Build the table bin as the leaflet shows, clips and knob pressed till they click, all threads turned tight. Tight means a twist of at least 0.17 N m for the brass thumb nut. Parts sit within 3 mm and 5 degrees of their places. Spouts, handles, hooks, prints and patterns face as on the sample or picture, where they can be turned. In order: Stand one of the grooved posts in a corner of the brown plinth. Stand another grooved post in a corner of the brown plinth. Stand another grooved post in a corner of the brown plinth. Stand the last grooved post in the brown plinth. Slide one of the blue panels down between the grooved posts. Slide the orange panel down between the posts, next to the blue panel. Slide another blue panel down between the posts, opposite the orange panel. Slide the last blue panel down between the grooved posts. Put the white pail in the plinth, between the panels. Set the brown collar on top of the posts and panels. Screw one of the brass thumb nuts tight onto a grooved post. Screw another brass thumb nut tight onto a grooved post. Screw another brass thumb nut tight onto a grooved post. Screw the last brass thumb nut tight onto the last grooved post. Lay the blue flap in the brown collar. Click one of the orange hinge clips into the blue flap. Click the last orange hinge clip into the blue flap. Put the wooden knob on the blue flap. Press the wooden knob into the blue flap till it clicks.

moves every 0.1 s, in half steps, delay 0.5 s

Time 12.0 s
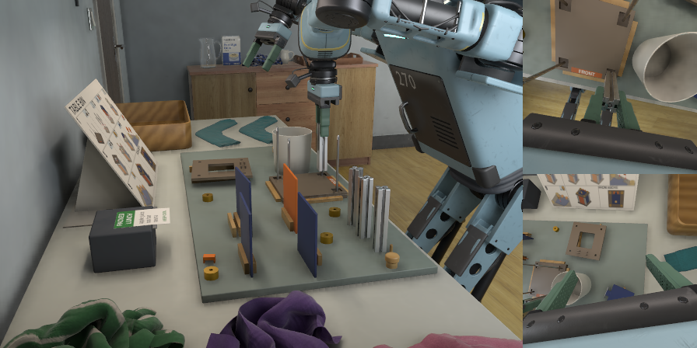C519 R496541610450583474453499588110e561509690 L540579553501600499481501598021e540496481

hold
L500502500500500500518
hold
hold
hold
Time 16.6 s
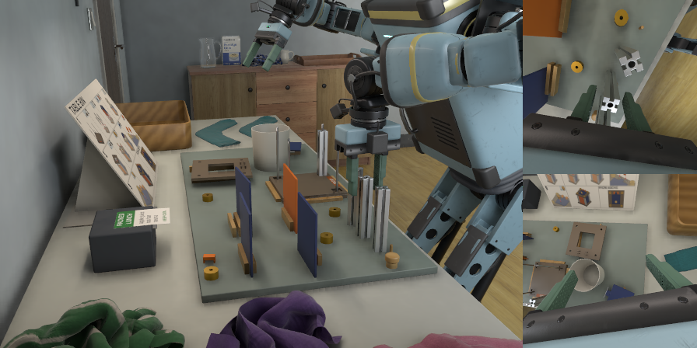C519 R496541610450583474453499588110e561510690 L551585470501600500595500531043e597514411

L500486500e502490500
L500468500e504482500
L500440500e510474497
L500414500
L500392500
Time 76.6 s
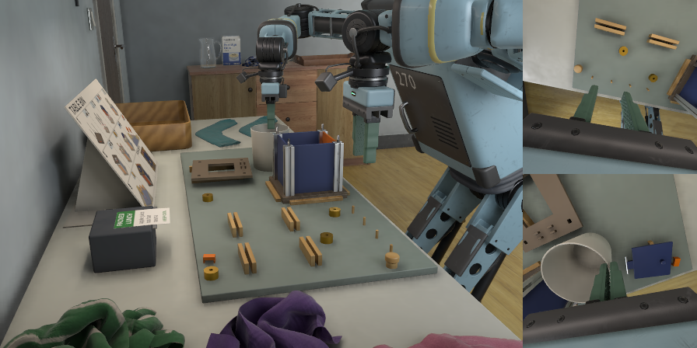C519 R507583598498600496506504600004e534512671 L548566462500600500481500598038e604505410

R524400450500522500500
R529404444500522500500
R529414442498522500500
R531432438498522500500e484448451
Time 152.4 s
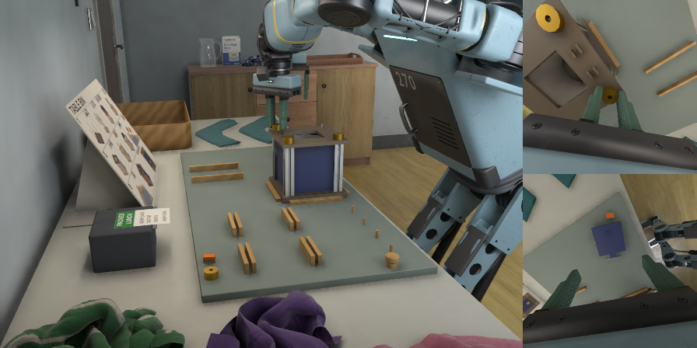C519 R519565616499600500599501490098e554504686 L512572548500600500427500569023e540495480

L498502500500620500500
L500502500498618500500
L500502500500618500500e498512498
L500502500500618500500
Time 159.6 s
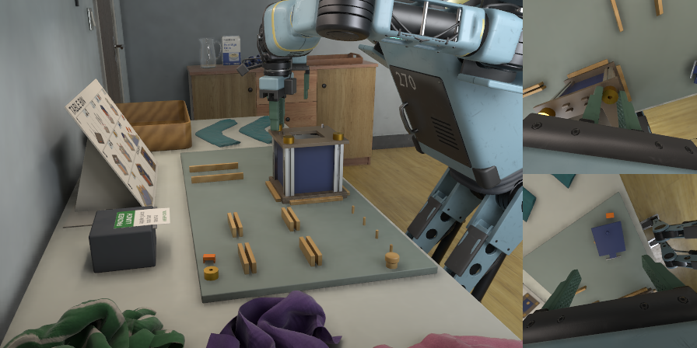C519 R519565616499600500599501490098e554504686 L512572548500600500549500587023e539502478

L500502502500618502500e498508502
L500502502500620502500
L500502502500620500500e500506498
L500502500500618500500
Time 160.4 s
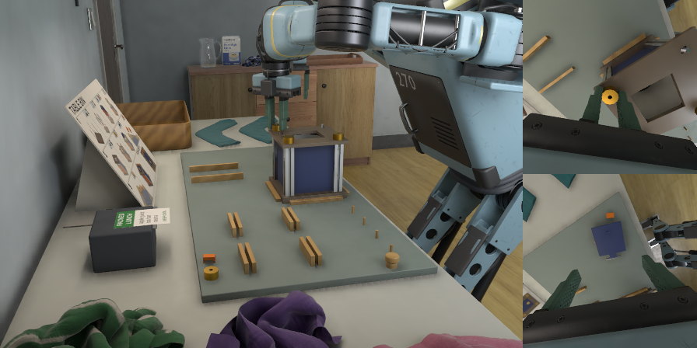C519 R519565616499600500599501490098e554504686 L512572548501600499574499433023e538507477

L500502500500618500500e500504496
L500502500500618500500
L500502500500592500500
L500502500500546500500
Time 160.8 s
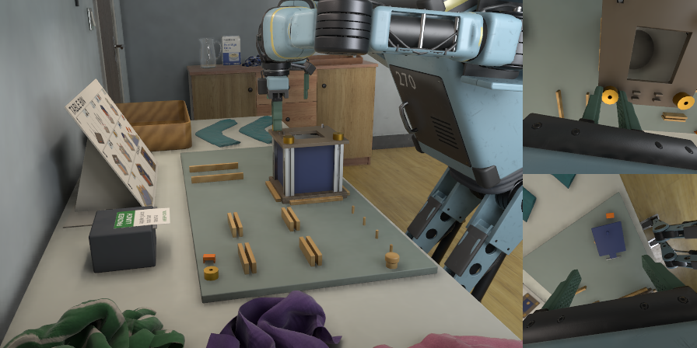C519 R519565617499600500599501490098e554504686 L512572548500600499495499400023e538509477

hold
hold
L500502500500498500510
L500502500500498500509
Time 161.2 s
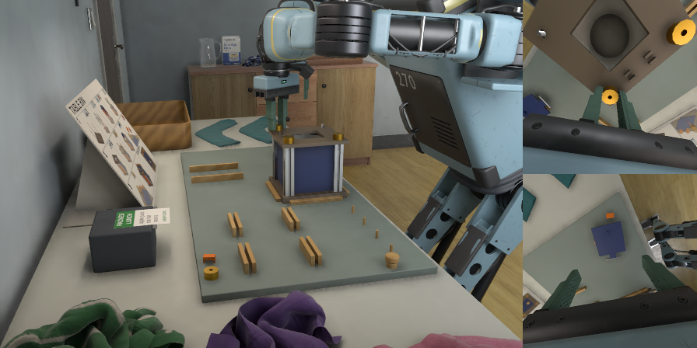C519 R519565617499600500599501490098e554504686 L512572548500600499421499439023e538511476

hold
L500500500500500500500
L500500500500492500500
L500500500500450500500e500494502
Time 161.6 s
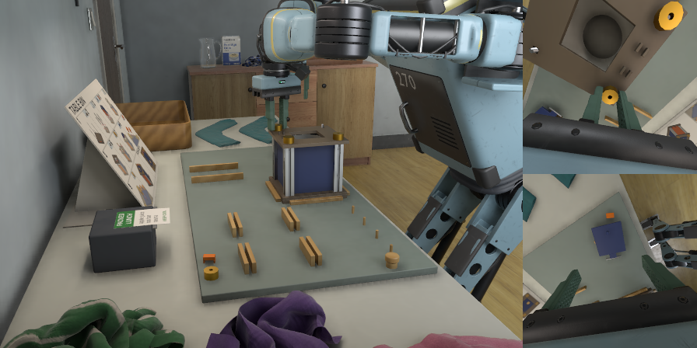C519 R519565617499600500599501490098e554504686 L512572548500600499414499449023e538511476

L500500500500406500500
L500498500500386500500e502488498
L500500500500382500500
L500500500500382500500
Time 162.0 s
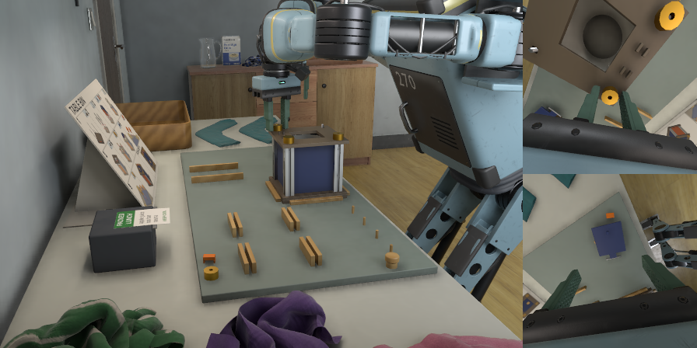C519 R519565617499600500599501490098e554504686 L512573548500600499415500448032e538511476

L500502500500380500500e500494502
L500498500500380500500
L500498500500382500500e502486500
L500500500500382500500
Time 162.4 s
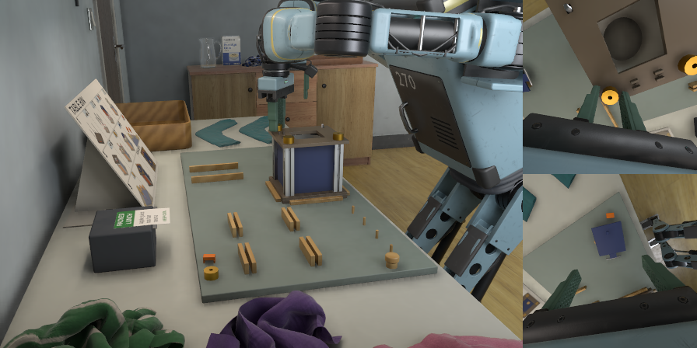C519 R519565617499600500599501490098e554504686 L512572548500600499467499406032e538510476

L500500500500382500500
L500502500500382500500e502486500
L500500500500382500500
L500500500500382500500
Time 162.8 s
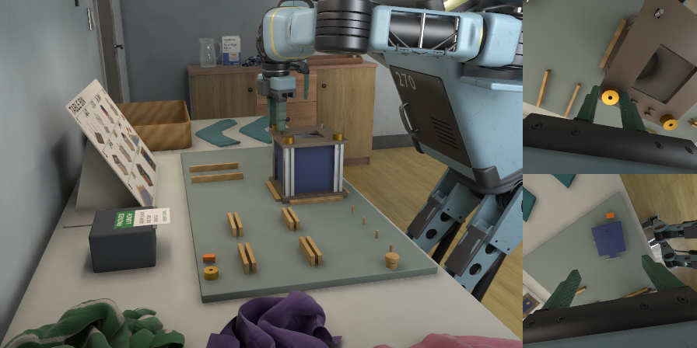C519 R519565617499600500599501490098e554504686 L512573548501600499553499415032e538509477

L500500500500380500500e502488502
L500500500500380500500
L500498500500382500500e502486504
L500500500500382500500
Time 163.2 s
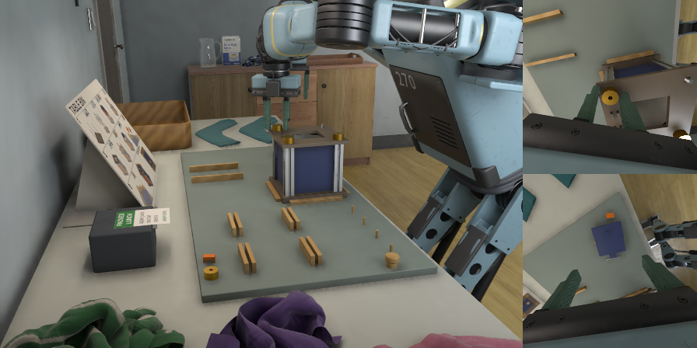C519 R519565616499600500599501490098e554504686 L511573548500600500599500487032e539506477

L500500500500382500500e504480504
L500500500500382500500
L500498502500380500500
L500502500500380500500e504482504
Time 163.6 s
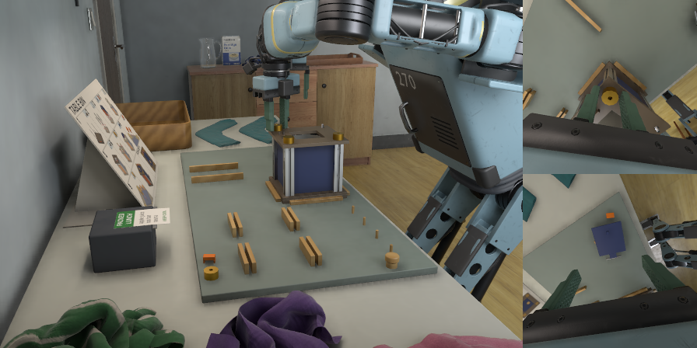C519 R519565617499600500599501490098e554504686 L512573548500600500572500570032e539504477

L500500500500382500500
L500498500500382500500e503480506
L500498500502382500500
L500500500500382500500e507474509
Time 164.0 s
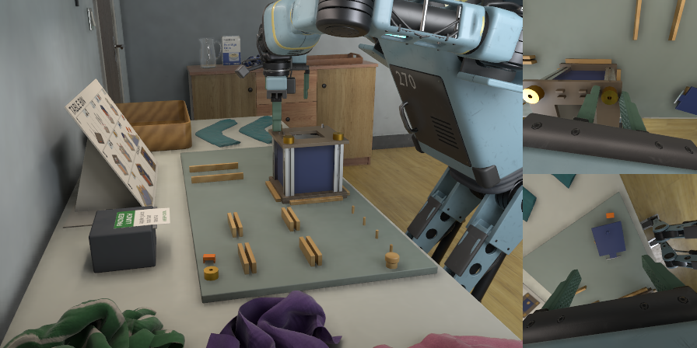C519 R519565617499600500599501490098e554504686 L512573548500600499491501600032e539500478

L500502500500390500500
L500498500500430502500
L500498500500476500483
hold
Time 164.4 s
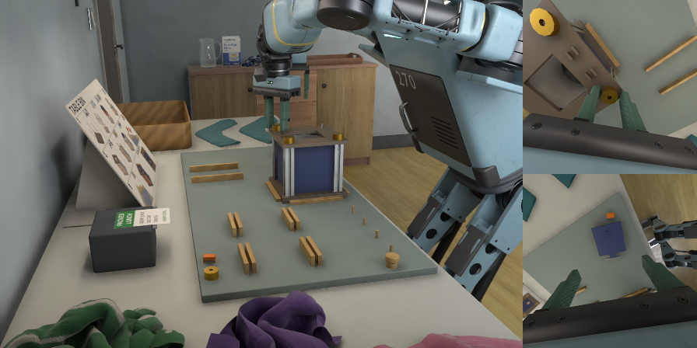C519 R519565617499600500599501490098e554504686 L511572548500600499417501556032e540496480

L498502500500500500500
hold
L498502500500508500500
L498502500500550500500
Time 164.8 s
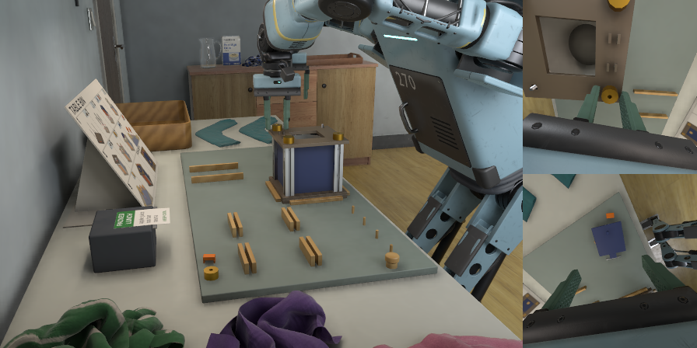C519 R519565617499600500599501490098e554504686 L512572548500600499400500495031e541492482

L498502500500594500500e495520492
L498502500500616500500
L498502500500620500500e495520492
L498502500500620500500
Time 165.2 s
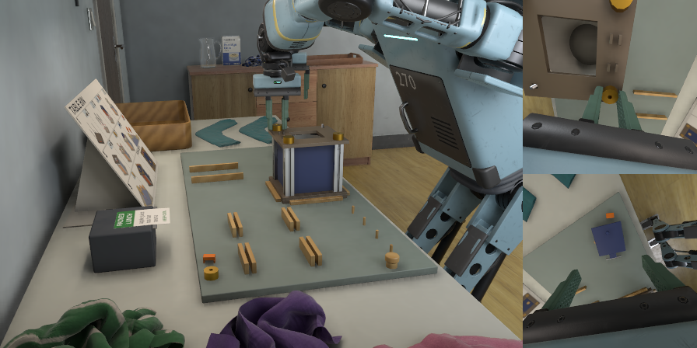C519 R520565617499600500599501490098e554504686 L512572548500600499400500495024e541492482

L498502500500620500500e497518494
L498502500500620500500
L498502500500622500500e496518496
L498502500500622500500
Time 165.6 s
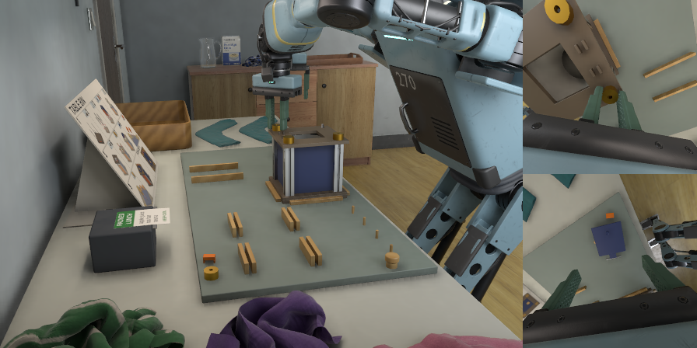C519 R520565617499600500599501490098e554504686 L512572548500600499419501559024e540496480

L498502500500620500500e496518498
L498502500500620500500
L498502502500620500500e498514498
L498502502500620500500
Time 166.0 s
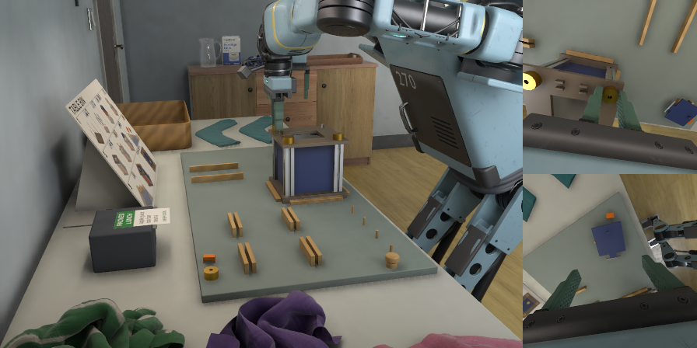C519 R520565617499600500599501490098e554504686 L512573548500600500495500600024e540500478

L498502502500620500500e498512500
L498502502500622500500
L498502502500622500500e498512500
L500502502500620500500
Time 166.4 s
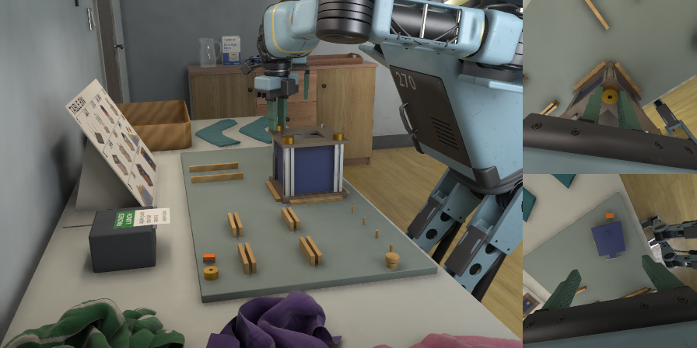C519 R520565616499600500599501490098e554504686 L512573548500600500575500566024e539503477

L500502502500620500500e498512502
L500502502500620500500
L500504500500620500500e500506498
L500504500500620500500
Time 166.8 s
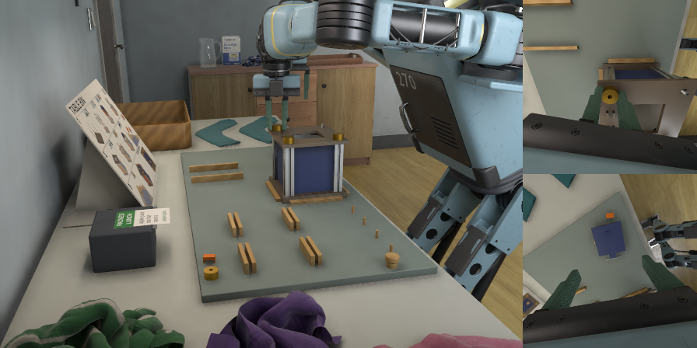C519 R520565616499600500599501490098e554504686 L512573548500600500599500483024e539506477

L500504500500620500500
L500504500500620500500e498510502
L500504500500620500500
L500504500500620500500e500506498
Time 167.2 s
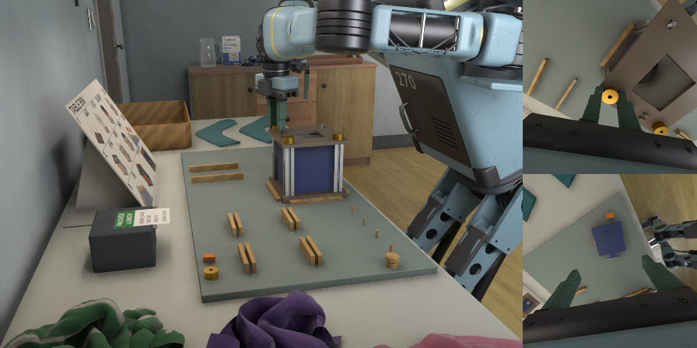C519 R519565616499600500599501490098e554504686 L511573548500600500549499413024e538509476

L500504500500612500500
L500504500500570500500
hold
L500504498500504500500
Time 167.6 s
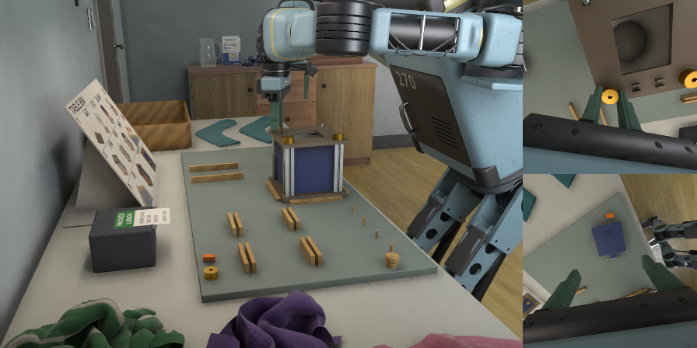C519 R520565617499600500599501490098e554504686 L511573548500600499463500407024e538510476

hold
hold
L500504498500498500510
L500504498500498500509
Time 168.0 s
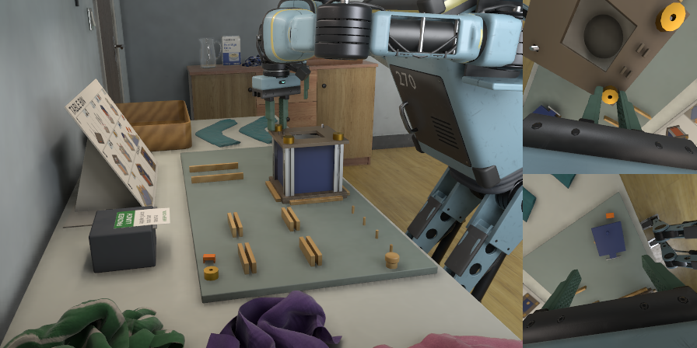C519 R520565617499600500599501490098e554504686 L512573548500600499414500448024e538511476

hold
L500500500500500500500
L500498502500492500500
L500498502500452500500
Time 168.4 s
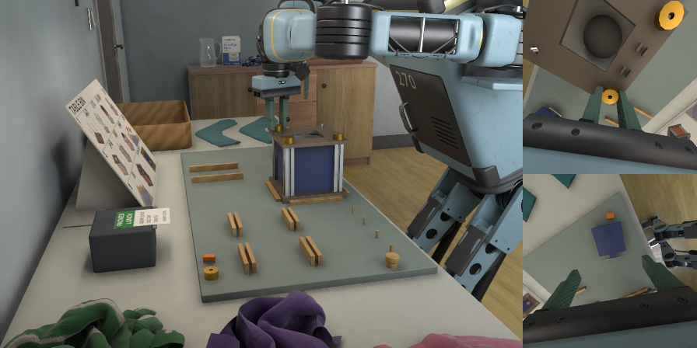C519 R519565617499600500599501490098e554504686 L512573548500600499414500449024e538511476

L500500500500410500500e500492500
L500500500500390500500
L500500500500384500500e500492502
L500500500500384500500
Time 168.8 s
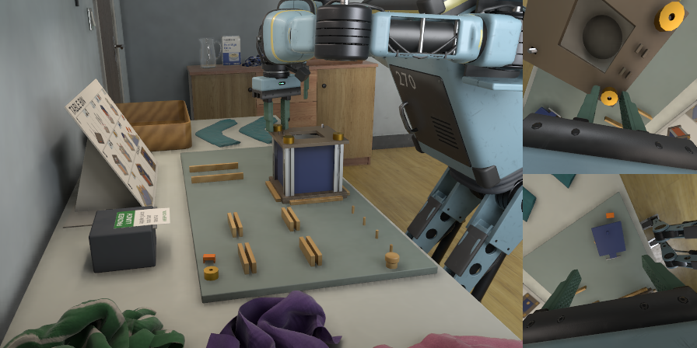C519 R519565616499600500599501490098e554504686 L512573548500600499415500448033e538512476

L500500500500384500500e502488500
L500500500500386500500
L500500500500386500500
L500502500500384500500e500492504
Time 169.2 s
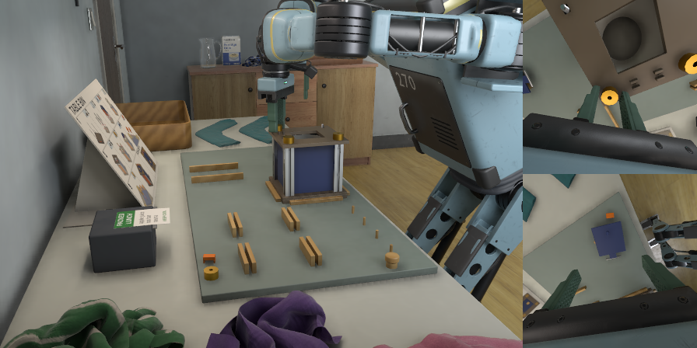C519 R519565616499600500599501490098e554504686 L512573548500600499465500406033e538511476

L498498500500392500500
L500498500500434500500
L500500500500476500483
hold
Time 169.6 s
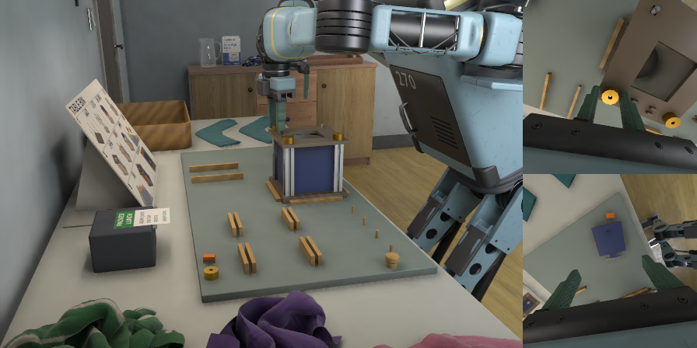C519 R519565617499600500599501490098e554504686 L512573548500600500548499413033e538509476

hold
hold
L500500500500508500500
L500500500500540500500
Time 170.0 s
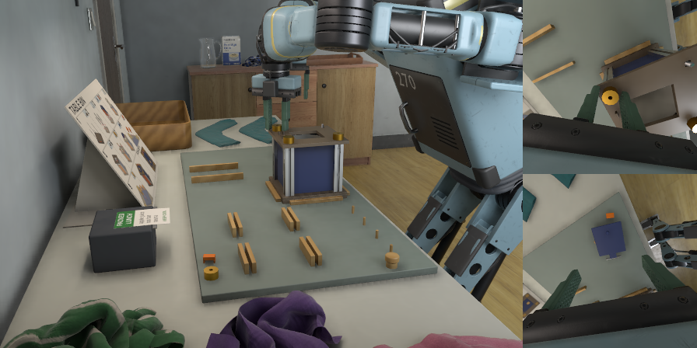C519 R519565617499600500599501490098e554504686 L512573548500600500590500457033e538507477

L500500500500578500500e500502500
L500502500500594500500
L500502500500596500500
L500502500500598500500e500504498
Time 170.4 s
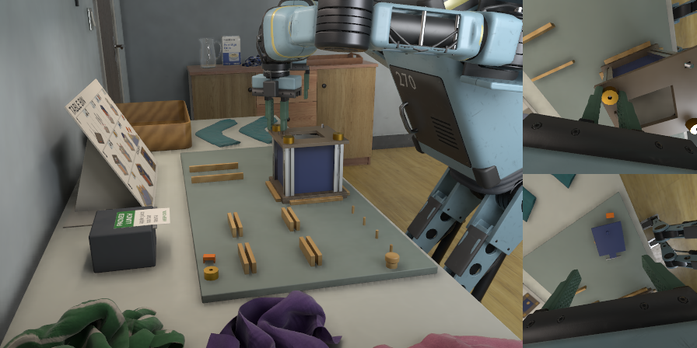C519 R519565616499600500599501490098e554504686 L512573548500600500590500457024e538507477

L500502500500598500500
L500502500500598500500
L500502500500592500500
L500502500500560500500e500500498
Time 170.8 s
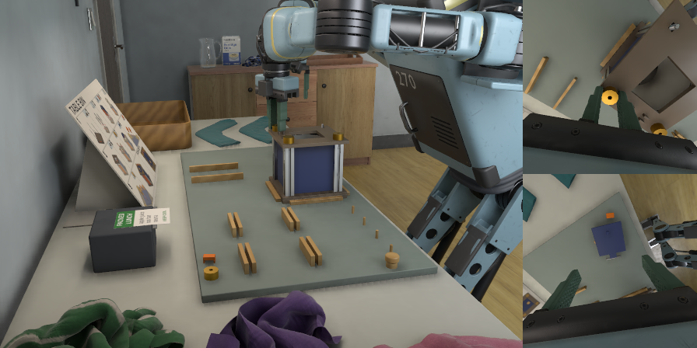C519 R519565617499600500599501490098e554504686 L512573548500600500554499416024e538508476

hold
L500502500500508500500
L500502500500506500490
hold
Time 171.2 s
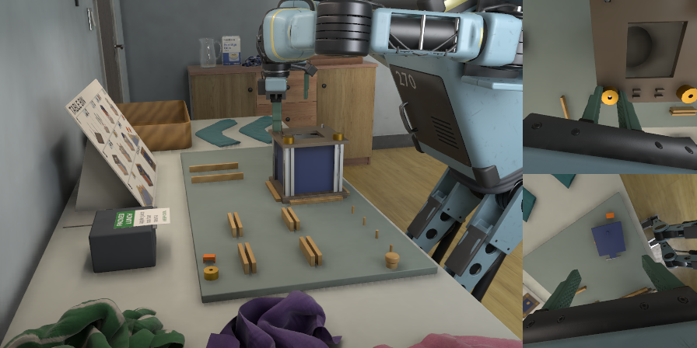C519 R519565617499600500599501490098e554504686 L512573548500600499485500401024e538510476

L500502500500504500510
hold
hold
hold
L500496500
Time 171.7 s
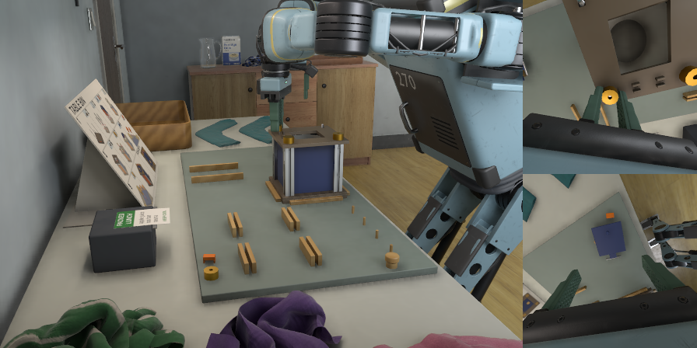C519 R519565617499600500599501490098e554504686 L511573548500600500469500405023e538510476

L498484498
L497472490500498500500
L487468461500488500500
L478474430500478500505
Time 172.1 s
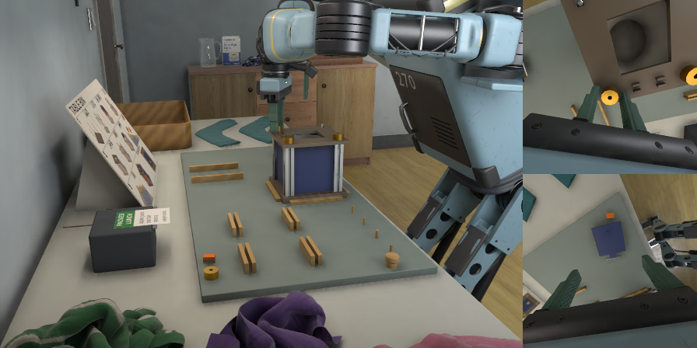C519 R519565617499600500599501490098e554504686 L511573548500600500468500405033e538510476

L470492401500468500500
L465512387500462500500e524502422
L463526383500462500500e528508422
L463532385500462500500e530514428
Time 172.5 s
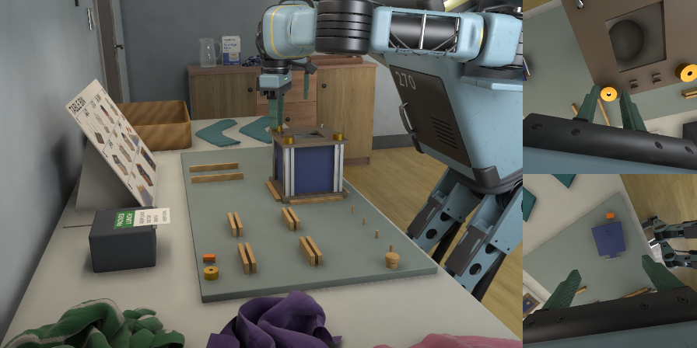C519 R519565617499600500599501490098e554504686 L511570547500600500468500405033e538509475

L465536383500460500500e529520436
L463534383498460500500e531518442
L465534383498462500500e532518446
L465536385500462500500e530520454
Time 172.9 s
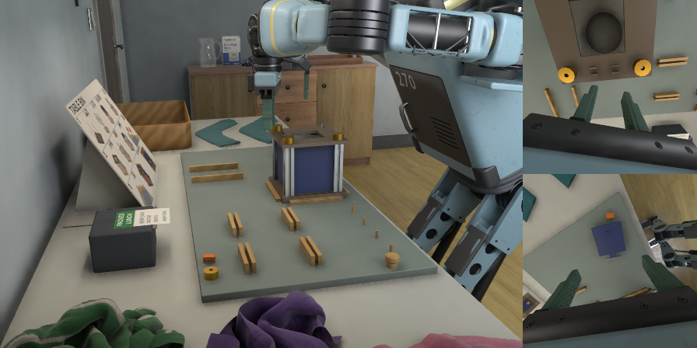C519 R519565616499600500599501490098e554504686 L505568527500600500490500401038e543508461

L463534385500462500500e527518462
L463534385500462500500e520518472
L465536385498462500500e518520477
L465534385498460502500e511520485
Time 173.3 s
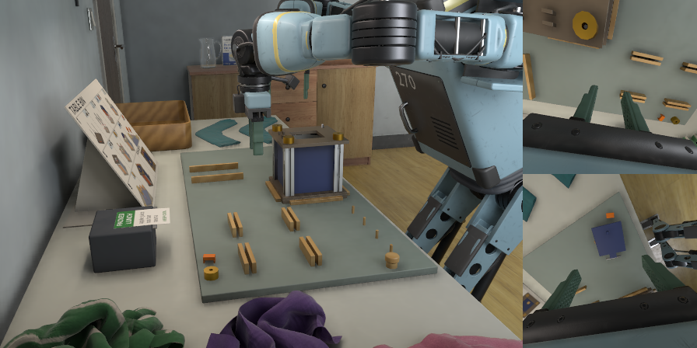C519 R519565616499600500599501490098e554504686 L498575502501600500520500402038e550511446

L465534385500460502500e509522491
L465532385500462502500e500522500
L467532393500466500500
L469530407498468500500
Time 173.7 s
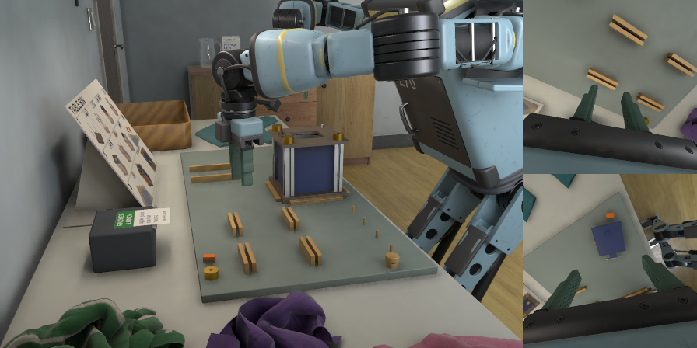C519 R519565617499600500599501490098e554504686 L491583476501600500547499412038e556516438

L477522434498476502500
L487512461500486502500
L493504481
hold
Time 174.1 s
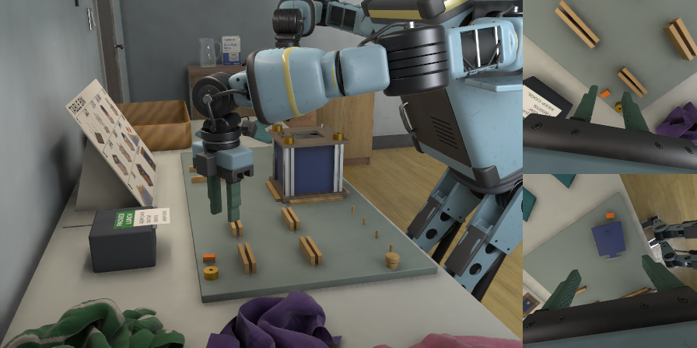C519 R519565616499600500599501490098e554504686 L484590451501600500571499429038e558520436

L498500502498500500500
hold
L500502502
L500516500
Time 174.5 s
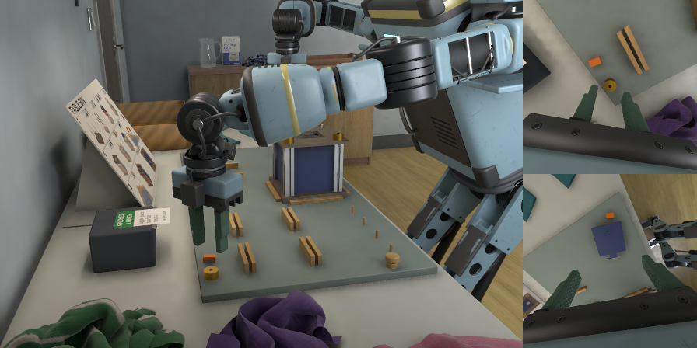C519 R519565617499600500599501490098e554504686 L480595435501600500583499444038e555525440

L500532500
L500548502
L500554500
L500542500
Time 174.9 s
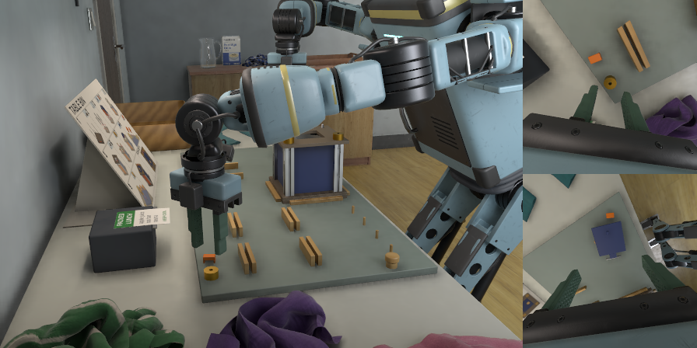C519 R519565617499600500599501490098e554504686 L479596435501600499583499444038e554525441

L500522500
hold
hold
L500500500500500500477
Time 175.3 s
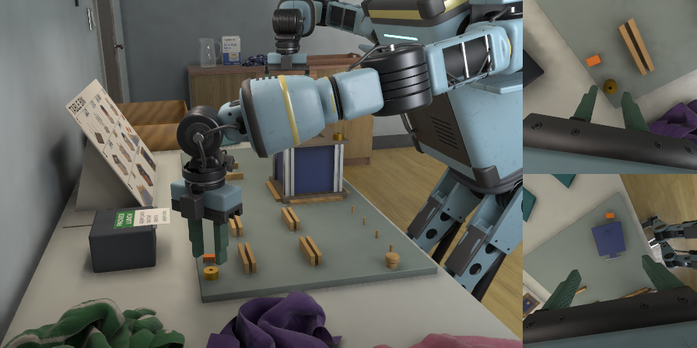C519 R519565617499600500599501490098e554504686 L479602435501600499583499444038e553529442

hold
hold
hold
hold
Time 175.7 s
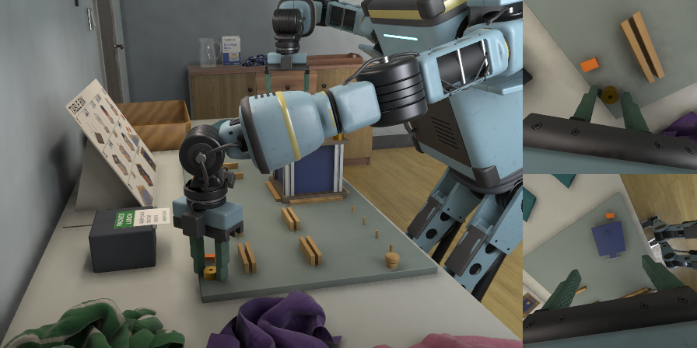C519 R519565617499600500599501490098e554504686 L479608435501600499583499444038e553532444

hold
L500486502
L500466504500498500500
L507442517500486500500e514456471
